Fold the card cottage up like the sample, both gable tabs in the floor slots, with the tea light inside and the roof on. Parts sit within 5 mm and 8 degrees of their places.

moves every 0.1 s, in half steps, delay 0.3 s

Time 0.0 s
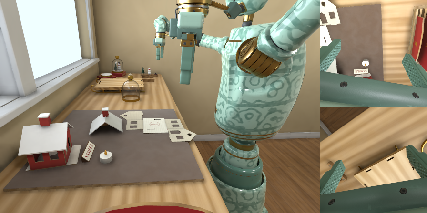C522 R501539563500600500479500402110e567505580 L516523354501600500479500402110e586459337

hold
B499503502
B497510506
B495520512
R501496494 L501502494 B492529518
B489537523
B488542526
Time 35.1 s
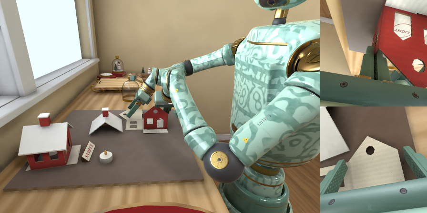C522 R464589448439579491490504599100e540544511 L509578427494579561400500490003e539568336

R499500493
R501498487500498500500
R500494488
R501488494
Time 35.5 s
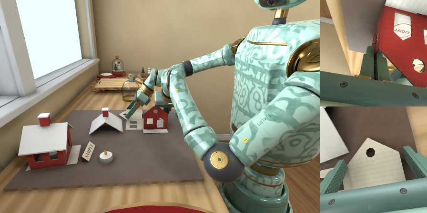C522 R463590447439579491490504599100e540544510 L509578427494579561400500490003e539568336

R501478494
R503472490500500500500
R502466488503500499500
R503464483
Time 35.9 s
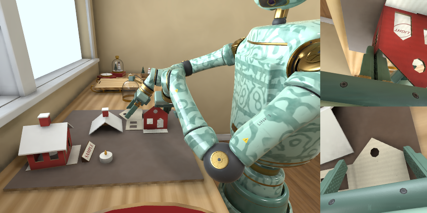C522 R463588446439579490489504599101e539544509 L509578427494579561400500490003e539568336

R504462477502500501500
R504464472
R504466468
R506468464501500498500
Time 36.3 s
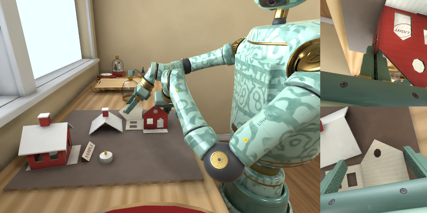C522 R463581443439579492490502599101e536541508 L509578427494579561401500490003e539568336

R506474464503498499500
R503480470
R502486476500500500500
R503492483
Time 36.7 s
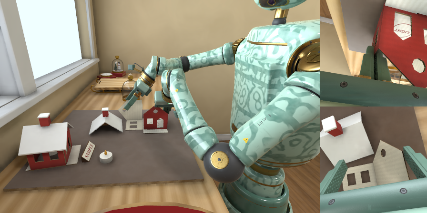C522 R464574436439579493490501599101e533537504 L509578427494579561401500490003e539568336

R500496491
hold
hold
hold
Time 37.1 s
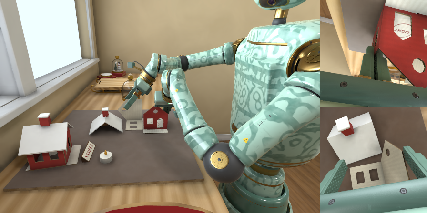C522 R465571432439579493489500599100e530536500 L509578427494579561401500490003e539568336

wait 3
R500502500
hold
R500500500
hold
R500500500500500500460
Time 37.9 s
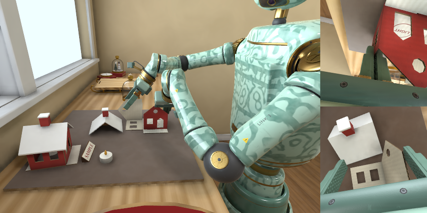C522 R465571432439579493489500599100e530536499 L509578427494579561401500490003e539568336

R495506502500500500460
R492512502502500501460
R486520504502500501460
R484524505503500499469
R484522507
